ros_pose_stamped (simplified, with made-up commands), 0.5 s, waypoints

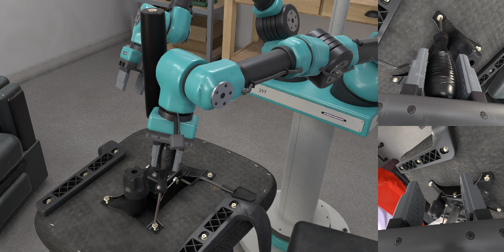R 713 -260 973, 48 -1 -88, -86 21 -47, 49. L 878 52 968, 23 -5 -97, 57 -81 17, 34. Camera 1319 519 1450, -63 -57 -53, -67 74 0
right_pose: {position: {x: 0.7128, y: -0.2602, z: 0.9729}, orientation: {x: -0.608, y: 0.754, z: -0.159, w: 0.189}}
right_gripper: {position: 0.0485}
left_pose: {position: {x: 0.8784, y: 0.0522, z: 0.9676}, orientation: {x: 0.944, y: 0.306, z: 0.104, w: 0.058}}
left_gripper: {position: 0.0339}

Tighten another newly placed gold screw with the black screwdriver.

right_pose: {position: {x: 0.7129, y: -0.2602, z: 0.9727}, orientation: {x: -0.608, y: 0.754, z: -0.159, w: 0.189}}
left_pose: {position: {x: 0.8774, y: 0.0529, z: 0.9655}, orientation: {x: 0.968, y: -0.222, z: 0.118, w: -0.005}}
left_gripper: {position: 0.0005}
